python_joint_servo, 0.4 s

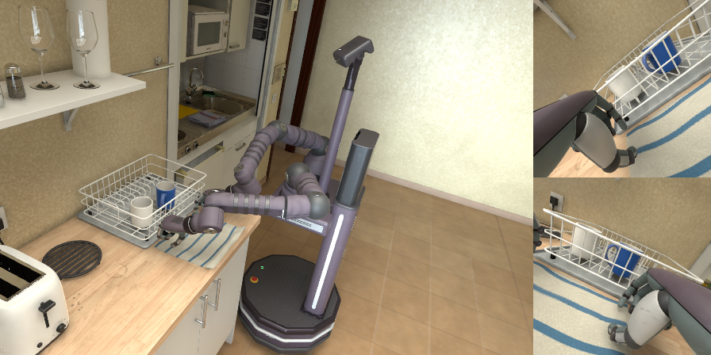R joints -57 81 37 59 75 -74 -62, 359 493 22, 29 27 -92, 95 -1 30, 16, tips 15 19 139, 15 66 140, 6 35 79, -9 32 70, -22 31 63. L joints -52 -61 -79 100 -45 36 -42, 366 720 41, 34 2 -94, -94 0 -34, 18, tips 15 -18 140, 15 -65 141, 7 -35 80, -9 -32 70, -22 -32 62. Torso joints 529. Camera -257 1586 933, 28 -83 -48, -91 -39 15
right.servo_j([-0.997, 1.420, 0.650, 1.024, 1.313, -1.285, -1.086])
right.gripper.move(0.016)
right.move_thumb(0.015, 0.019, 0.139)
right.move_index(0.015, 0.066, 0.140)
right.move_middle(0.006, 0.035, 0.079)
right.move_ring(-0.009, 0.032, 0.070)
right.move_little(-0.022, 0.031, 0.063)
left.servo_j([-0.916, -1.072, -1.381, 1.747, -0.790, 0.636, -0.729])
left.gripper.move(0.018)
left.move_thumb(0.015, -0.018, 0.140)
left.move_index(0.015, -0.065, 0.141)
left.move_middle(0.007, -0.035, 0.080)
left.move_ring(-0.009, -0.032, 0.070)
left.move_little(-0.022, -0.032, 0.062)
torso.move(0.529)

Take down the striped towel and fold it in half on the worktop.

right.servo_j([-1.002, 1.352, 0.679, 1.022, 1.354, -1.321, -1.152])
right.gripper.move(0.026)
right.move_thumb(0.014, 0.010, 0.139)
right.move_index(0.015, 0.072, 0.140)
left.servo_j([-0.883, -1.025, -1.290, 1.725, -0.752, 0.709, -0.696])
left.gripper.move(0.023)
left.move_thumb(0.015, -0.013, 0.140)
left.move_index(0.015, -0.071, 0.141)
left.move_middle(0.006, -0.035, 0.079)
